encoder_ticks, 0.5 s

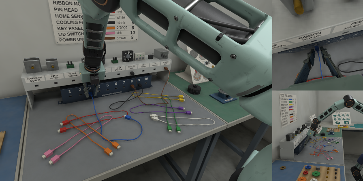R joints -19 60 -32 78 43 27 -15, 743 -26 855, 42 -10 -90, -22 -98 0, 25. Torso joints 371. Base. Camera 86 258 1263, 66 -58 -49, -63 -77 6
1830,2732,1687,2931,2540,2354,1875,25,371,0,0,2048

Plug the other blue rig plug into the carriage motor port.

1801,2668,1659,2976,2522,2380,1883,25,372,0,0,2048
